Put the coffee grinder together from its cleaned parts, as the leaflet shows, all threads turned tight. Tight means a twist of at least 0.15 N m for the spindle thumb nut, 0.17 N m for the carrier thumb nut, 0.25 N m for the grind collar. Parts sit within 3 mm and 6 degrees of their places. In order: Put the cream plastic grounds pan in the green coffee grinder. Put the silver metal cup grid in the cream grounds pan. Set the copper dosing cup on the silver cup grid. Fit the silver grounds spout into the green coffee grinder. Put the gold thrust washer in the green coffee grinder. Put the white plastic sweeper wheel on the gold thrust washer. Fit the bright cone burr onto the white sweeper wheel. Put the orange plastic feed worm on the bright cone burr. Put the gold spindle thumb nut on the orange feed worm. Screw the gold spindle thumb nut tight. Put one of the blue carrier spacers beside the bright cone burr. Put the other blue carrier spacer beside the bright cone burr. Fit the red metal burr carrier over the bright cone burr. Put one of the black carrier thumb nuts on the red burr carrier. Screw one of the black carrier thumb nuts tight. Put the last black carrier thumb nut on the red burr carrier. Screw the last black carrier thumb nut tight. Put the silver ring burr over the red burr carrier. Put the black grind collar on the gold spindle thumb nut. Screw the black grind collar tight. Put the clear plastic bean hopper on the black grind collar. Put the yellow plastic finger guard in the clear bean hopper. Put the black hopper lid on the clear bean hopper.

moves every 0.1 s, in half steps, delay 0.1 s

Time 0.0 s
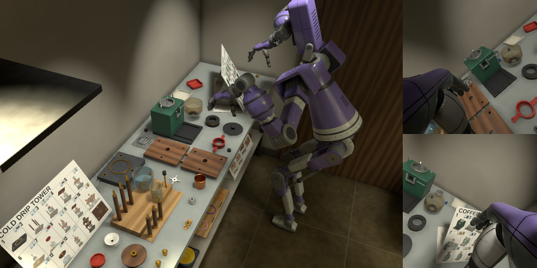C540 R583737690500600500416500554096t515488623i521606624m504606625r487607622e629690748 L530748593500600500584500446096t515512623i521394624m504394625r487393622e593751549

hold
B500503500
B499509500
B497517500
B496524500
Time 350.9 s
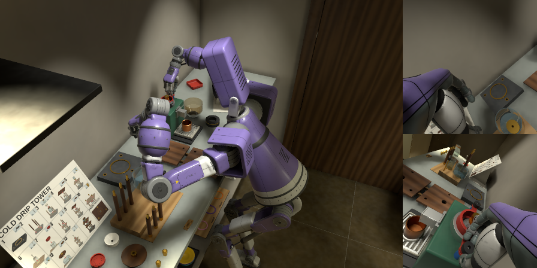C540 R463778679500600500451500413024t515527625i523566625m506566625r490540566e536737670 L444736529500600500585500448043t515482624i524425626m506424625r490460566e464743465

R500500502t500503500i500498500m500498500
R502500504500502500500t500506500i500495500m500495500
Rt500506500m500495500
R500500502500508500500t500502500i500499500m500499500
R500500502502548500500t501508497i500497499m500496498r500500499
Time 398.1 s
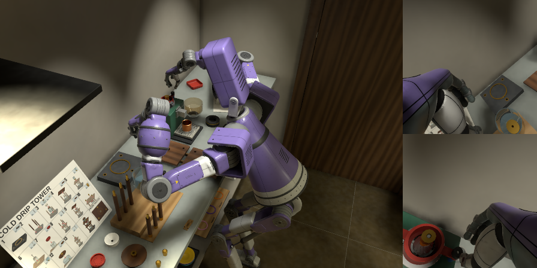C540 R464769679500600500413500549019t516532623i523566624m506565624r490540565e560729675 L444736529500600500585500448043t515482624i524425626m506424625r490460566e464743465

R500512500500462500500t499495501i500501501m500502501r500500501
R500512500500462500500t499496501i500500501
R500514500500464500500
R498512502500464500500
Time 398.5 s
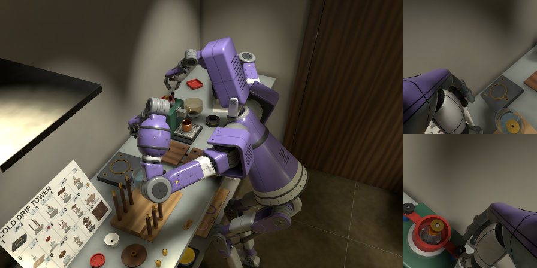C540 R464772679500600500403500523024t515527624i523567626m507566625r490540566e562731675 L444736529500600500585500448043t515482624i524425626m506424625r490460566e464743465

R500514500500464500500
R500516500500468500500
R500522500500474500500
R500524500498486500500
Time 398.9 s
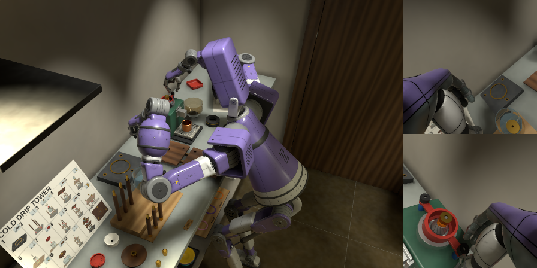C540 R464775679500600501400500499025t515527624i524567626m507567625r490540566e562733675 L444736529500600500585500448043t515482624i524425626m506424625r490460566e464743465

R500524500
R500514500500500500500
hold
hold
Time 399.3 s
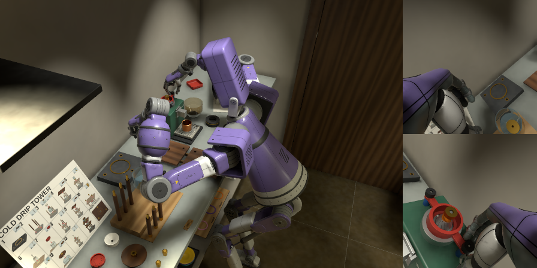C540 R464779679500600500400500497025t515527624i524567626m507567625r490540566e562734675 L444736529500600500585500448043t515482624i524425626m506424625r490460566e464743465

hold
R500500502t500505500i500494499m500496500
hold
Ri500494500m500496500
R500500500500502500500t500504500i500501500m500501500
Rt500504500i500501500m500501500
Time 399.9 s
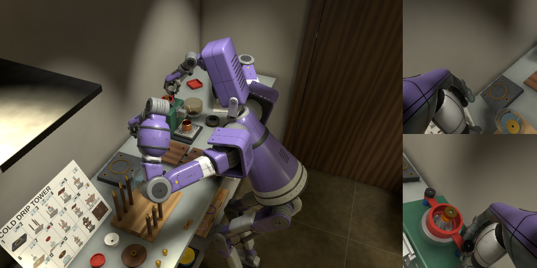C540 R464779679500600500400500498017t515531624i524563626m507564625r490540566e562734675 L444736529500600500585500448043t515482624i524425626m506424625r490460566e464743465

R500500500500504500500t501506499i499496499m500497499
R500500500500514500500t502517494i498488497m499490497r500500497
R500500500500528500500t503528488i497482494m499484494
R500500500500534500500t504530486i497482493m499485493r500500497
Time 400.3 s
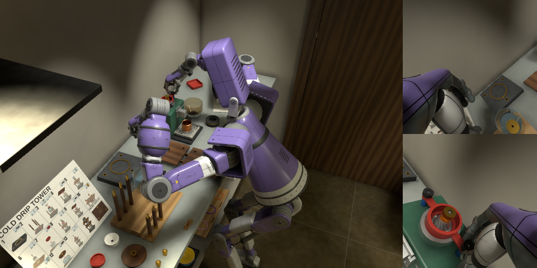C540 R464779679500600500400500506014t515534624i524563626m506562625r490540564e562734675 L444736529500600500585500448043t515482624i524425626m506424625r490460566e464743465

R500500500500532500500t505531486i497481493m499484493r500500497e502488498
R500500502500522500500r500500497
hold
R500500502i497483494r500500497
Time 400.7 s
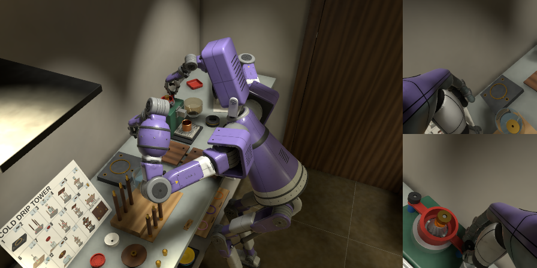C540 R464779679500600500403500525012t512534624i524561625m505562625r490540561e562732675 L444736529500600500585500448043t515482624i524425626m506424625r490460566e464743465

Rt508530487i498484494m500485494
R500500502502502500500t508528488i498485494m500486494r500501497
R500500502502512500500t508527488i497486494m500487494
R500500500500524500500t507523491i496488495m501490495r500501498
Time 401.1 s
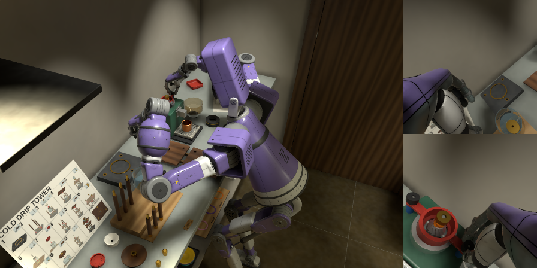C540 R464779679500600500404500527011t513534624i525560625m505560625r490541558e562732675 L444736529500600500585500448043t515482624i524425626m506424625r490460566e464743465

R500500500500530500500t506516494i497491497m501494497r500501499
R500500500500530500500t507518494i498489497m501492497
R500500500500532500500t508521492i497488496m500490496r500502499
R500500500500528500500t509525490i497486495m499487495
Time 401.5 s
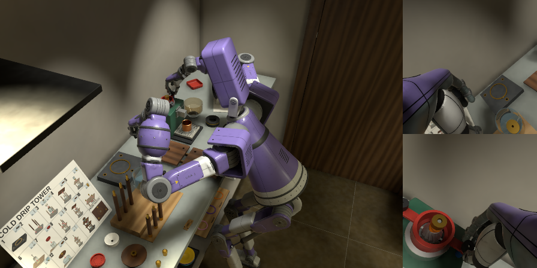C540 R464779679500600500412500547012t511534624i525561626m506562625r490542556e561732675 L444736529500600500585500448043t515482624i524425626m506424625r490460566e464743465

R500500502500518500500t510525490m499487494
hold
Rt511524490m500489495
hold
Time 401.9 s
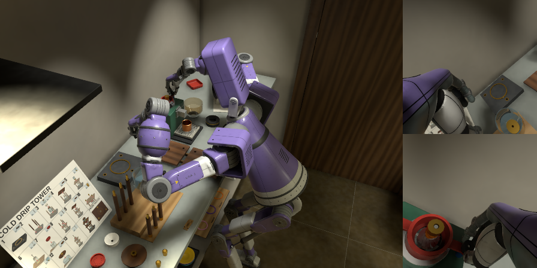C540 R464779679499600500417499556011t511534624i525560625m506561625r490544555e560731675 L444736529500600500585500448043t515482624i524425626m506424625r490460566e464743465

R500500500500502498500
R500500500500514498500
R500500500500526500500t512523491
R500500500500532500500
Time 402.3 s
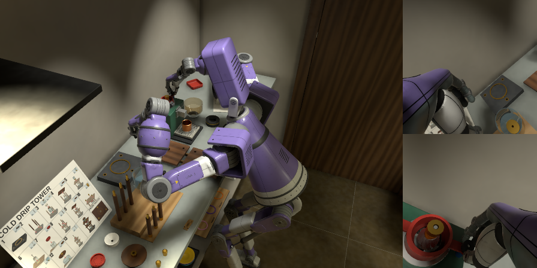C540 R464779679500600500421500562011t511534624i525560625m506561625r490544555e558731675 L444736529500600500585500448043t515482624i524425626m506424625r490460566e464743465

R500500500500532500500
R500500500500520500500
Rt513523491i496487495
hold
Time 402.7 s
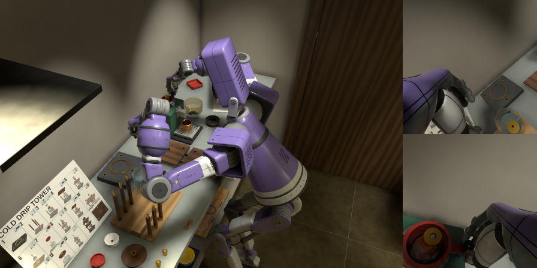C540 R464779679499600500433500574011t512534624i525560625m506561625r490544555e556731675 L444736529500600500585500448043t515482624i524425626m506424625r490460566e464743465

Rt514523491
Rt511517494i497490496m500492496
Rt504506499i499497499m500497499
Rt500499500i500501500m500501500
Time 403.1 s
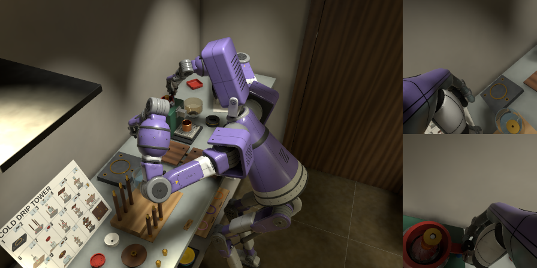C540 R464779679499600500433500574013t511533624i525561625m506562625r490544555e556731675 L444736529500600500585500448043t515482624i524425626m506424625r490460566e464743465

Rt500499500i500501500m500501500
Rt501498500i500502500m500502500
Rt501498500i500502500m500502500
Rt501494500i500506500m500505500r500499502
Rt502494500i499506500r500498505
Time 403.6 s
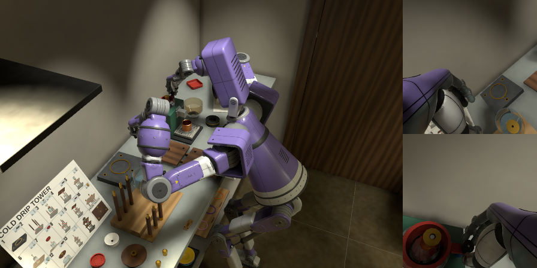C540 R464779679500600500434500575020t512530624i526564626m506565625r490543556e555731675 L444736529500600500585500448043t515482624i524425626m506424625r490460566e464743465

Rt503496500i498504500m500502500r500497506
Rr500498507
R500496500r500499505
R500480500r500500504
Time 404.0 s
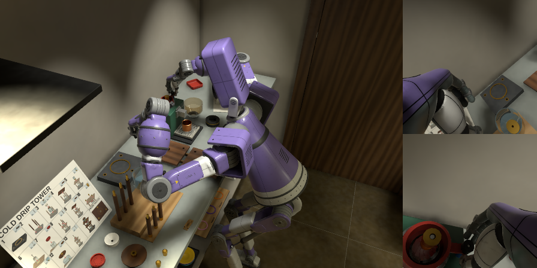C540 R464779679500600500434500575027t514526624i524568626m506568625r490540564e555731674 L444736529500600500585500448043t515482624i524425626m506424625r490460566e464743465

R500464500r500500502e500484498
R500460500e496480496
R500466500e496482496
R500482500e498492498
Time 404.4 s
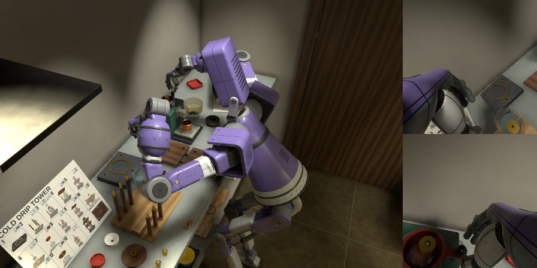C540 R464770679500600500434500575027t514526624i524568626m506568625r490540566e555727674 L444736529500600500585500448043t515482624i524425626m506424625r490460566e464743465

hold
hold
R500500500
R498498502500498500500t501497501i500503500m500504500
R492490521500488500500t501491501i500508500m500509500
